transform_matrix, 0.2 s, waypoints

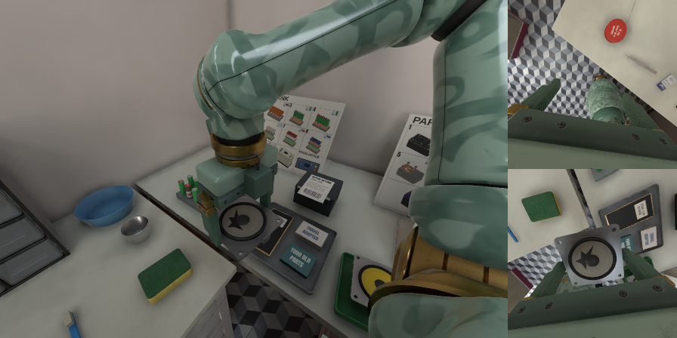R 356 -199 1021, 1 -1 -100, 2 -100 1, 102. L 239 479 957, 1 -1 -100, 57 -82 1, 110. Base. Head -44 34. Camera 187 -61 1265, 60 -58 -56, -69 -72 0
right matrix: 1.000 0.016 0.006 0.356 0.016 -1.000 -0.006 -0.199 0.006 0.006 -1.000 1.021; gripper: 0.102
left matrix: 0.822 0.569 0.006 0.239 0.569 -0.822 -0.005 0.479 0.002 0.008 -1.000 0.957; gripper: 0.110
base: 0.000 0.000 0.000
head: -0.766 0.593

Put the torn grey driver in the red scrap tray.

right matrix: 1.000 0.016 0.008 0.356 0.016 -1.000 -0.006 -0.199 0.007 0.006 -1.000 1.022; gripper: 0.092
left matrix: 0.822 0.569 0.006 0.239 0.569 -0.822 -0.005 0.479 0.002 0.007 -1.000 0.958
base: 0.015 0.008 0.090
